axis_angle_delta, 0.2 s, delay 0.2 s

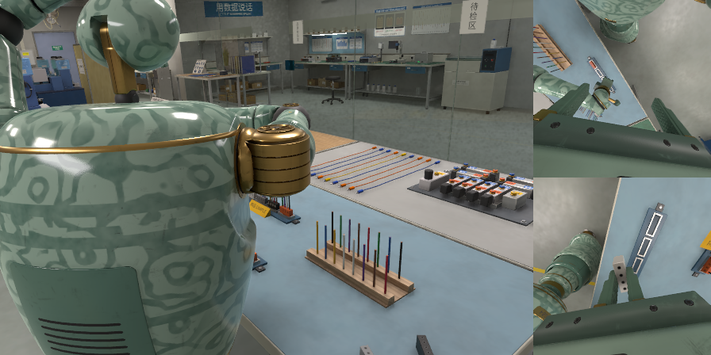R 455 42 1008, 0 -1 -100, 97 -26 0, 16. L 333 104 1369, 0 0 -100, 0 100 0, 110. Base. Camera -527 -324 1405, 93 16 -34, 15 -99 -6

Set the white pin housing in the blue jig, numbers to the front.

right position: 0.1 0.6 -1.5; rotation: 0.53 -0.45 0.72 0.6; gripper: 0.0
left position: 0.0 0.0 0.0
base: 0.0 0.0 0.0
